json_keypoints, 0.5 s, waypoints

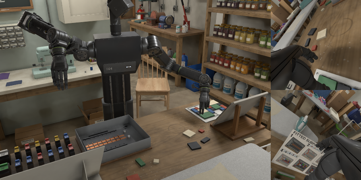R 490 -287 461, 0 0 -100, 100 0 0, 81, tips 13 -10 103, 18 89 104, 3 90 105, -11 90 102, -24 88 86. L 215 507 66, 5 -2 -100, -89 45 -5, 67, tips 13 1 105, 20 -79 106, 6 -79 105, -8 -33 56, -18 -33 50. Base. Camera 1478 -191 837, -90 19 -41, 22 98 -3
{"right": {"points": [489.9, -287.0, 581.3, 439.4, -287.0, 461.4, 540.0, -287.0, 461.2], "thumb": [12.6, -10.4, 103.3], "index": [17.7, 89.0, 104.3], "middle": [3.3, 89.6, 105.3], "ring": [-10.5, 89.9, 102.2], "little": [-23.7, 87.8, 85.8]}, "left": {"points": [209.2, 509.3, 185.7, 176.0, 526.7, 63.7, 253.8, 487.7, 68.1], "thumb": [12.8, 0.7, 104.7], "index": [20.1, -78.9, 105.8], "middle": [5.7, -79.2, 105.3], "ring": [-8.4, -33.4, 55.8], "little": [-17.9, -32.5, 50.3]}, "base": [0.0, 0.0, 0.000]}

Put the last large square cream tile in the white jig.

{"right": {"points": [490.9, -287.0, 580.9, 440.3, -286.9, 461.1, 540.9, -286.9, 460.8]}, "left": {"points": [359.9, 358.6, 165.0, 339.6, 397.2, 45.0, 380.9, 320.3, 45.0], "thumb": [12.8, 0.7, 104.8], "index": [20.1, -79.1, 105.7], "middle": [5.6, -79.4, 105.3], "ring": [-8.4, -33.5, 55.9], "little": [-17.7, -32.5, 50.3]}}
